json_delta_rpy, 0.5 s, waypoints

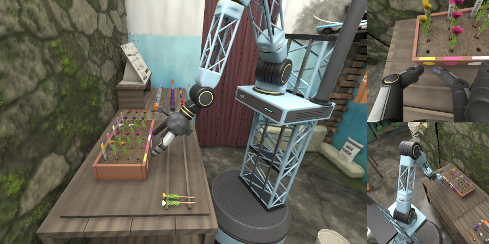R 697 145 125, 64 0 -77, -26 -94 -22, 17, tips 0 -22 175, 30 123 158, 0 19 178, -30 123 159. Camera 812 753 553, -31 -84 -44, -94 33 4

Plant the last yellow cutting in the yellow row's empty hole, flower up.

{"arm": {"position": {"x": -18.5, "y": 128.8, "z": -43.3}, "rotation": {"roll": 6.1, "pitch": 33.1, "yaw": 2.8}, "thumb": {"thumb_x": 0.0, "thumb_y": 0.9, "thumb_z": -0.2}, "index": {"index_x": 0.0, "index_y": -1.9, "index_z": 1.2}, "middle": {"middle_x": 0.0, "middle_y": -0.1, "middle_z": -0.2}, "ring": {"ring_x": 0.0, "ring_y": 3.0, "ring_z": -2.2}}}
